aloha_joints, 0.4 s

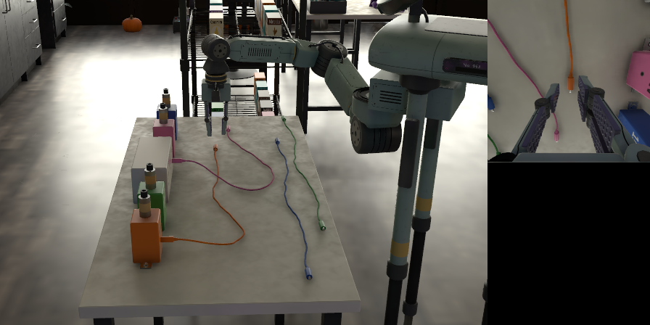R joints 54 106 -78 101 108 -98 113, 711 -11 75, 1 -1 -100, 89 45 0, 30. Torso joints 581. Base. Camera -204 1655 793, 41 -82 -40, -90 -44 0
[0.944, 1.859, -1.361, 1.764, 1.878, -1.716, 1.970, 0.25, 0.581, 0.000, 0.000, 0.000]

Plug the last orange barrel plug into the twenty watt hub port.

[0.938, 1.798, -1.425, 1.801, 1.802, -1.667, 1.997, 0.20, 0.581, 0.000, 0.000, 0.000]
